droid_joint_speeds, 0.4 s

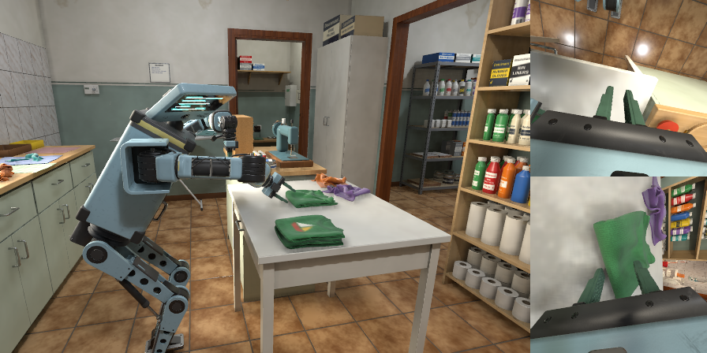R joints 121 17 -105 100 30 -75 9, 636 -27 858, 82 1 -58, 58 0 82, 52. L joints 151 54 -101 129 -69 90 73, 386 219 975, 1 0 -100, 0 100 0, 20. Torso joints 339. Base. Camera 221 -1315 1291, 22 94 -25, 97 -22 1

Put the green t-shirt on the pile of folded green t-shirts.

[-0.01, -0.02, 0.01, -0.09, 0.01, 0.06, -0.05, 0.53, 0.00, 0.00, 0.00, 0.00, 0.00, 0.00, 0.00, 0.82, 0.000, 0.000, 0.000, 0.000]
